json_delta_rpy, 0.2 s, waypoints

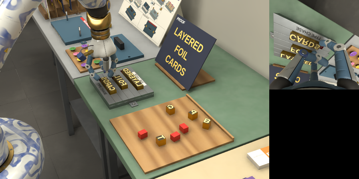R 553 70 38, 0 0 -100, 49 87 0, 36, tips 0 29 103, 22 12 146, -21 12 146. Base. Camera -186 -734 689, 62 56 -54, 65 -76 -4

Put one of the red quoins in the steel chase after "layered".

{"arm": {"position": {"x": -2.8, "y": -5.8, "z": 14.3}, "rotation": {"roll": -0.2, "pitch": -0.1, "yaw": 0.5}, "grip": 0.26, "thumb": {"thumb_x": 0.0, "thumb_y": -0.6, "thumb_z": -0.2}, "index": {"index_x": -0.1, "index_y": 0.0, "index_z": 0.9}, "middle": {"middle_x": 0.2, "middle_y": 0.1, "middle_z": 0.9}}, "base": {"forward": 0.0, "left": -0.6, "turn_left": 0.0}}
